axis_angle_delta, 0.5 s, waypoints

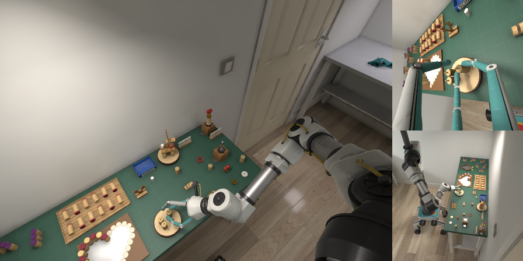R 461 -24 67, 61 41 -67, -56 -37 -74, 30, tips 0 -26 200, 16 9 200, -18 8 201. Base. Camera 163 111 940, 46 -46 -76, -70 -71 0

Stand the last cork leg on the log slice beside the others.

position: 0.0 0.0 1.2; gripper: 4.0; thumb: 0.0 -0.1 0.0; index: 0.6 0.4 -0.1; middle: -0.5 0.5 -0.1
